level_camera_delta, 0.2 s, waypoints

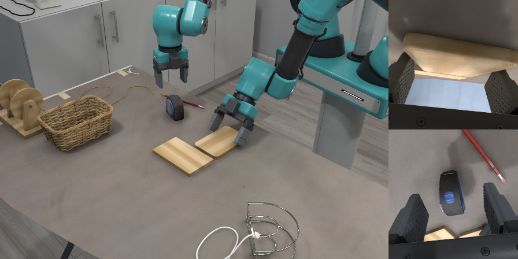R -72 605 1197, 1 100 0, 91 -1 41, 70. L 90 684 1016, -47 76 -46, 70 0 -71, 89. Camera 709, 0 55 83, 100 0 0

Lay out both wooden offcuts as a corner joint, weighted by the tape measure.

R505530470 L500500500501500500487
